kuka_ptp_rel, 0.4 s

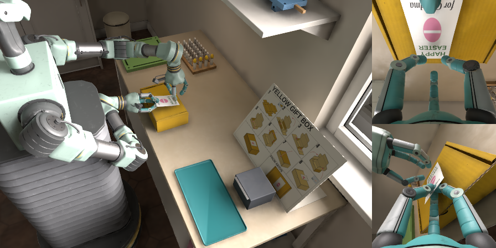R joints 40 -3 -90 106 15 -133 -52, 459 109 102, 95 2 -31, -31 -1 -95, 0, tips 0 -7 146, 5 3 146, -5 4 145. L joints 66 20 -60 85 111 -133 44, 563 116 109, 6 0 -100, -52 85 -3, 35, tips 0 26 147, 22 -13 146, -22 -13 147. Torso joints 324. Base. Camera 200 -842 1036, 27 61 -74, 92 -38 2

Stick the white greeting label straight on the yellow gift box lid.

R: PTP_REL {A1 -0.88, A2 -0.22, A3 1.40, A4 0.34, A5 1.87, A6 -0.34, A7 -1.03}
R: GRIP(22.6)
L: PTP_REL {A1 -1.99, A2 0.36, A3 0.57, A4 2.07, A5 -4.07, A6 1.59, A7 -0.61}
L: GRIP(35.7)
